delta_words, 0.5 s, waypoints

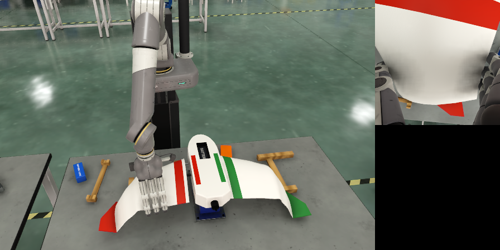R -145 839 735, 5 100 1, 21 0 -98, 152, tips 0 -103 170, 30 99 173, 0 99 173, -30 100 172. Base. Camera 981, -1 59 81, 100 2 0

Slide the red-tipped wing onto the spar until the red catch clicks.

R right 20 away 4 cw 1t500517508i500491504m500488505r500489505 B500500500
